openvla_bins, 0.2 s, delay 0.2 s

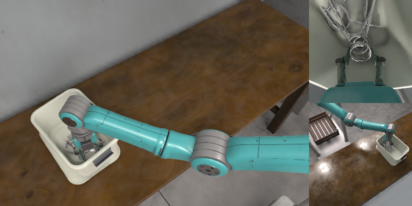R -225 172 965, 0 64 77, 93 -28 24, 57. Camera 961, 0 -59 -81

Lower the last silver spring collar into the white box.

128 128 128 128 128 128 191
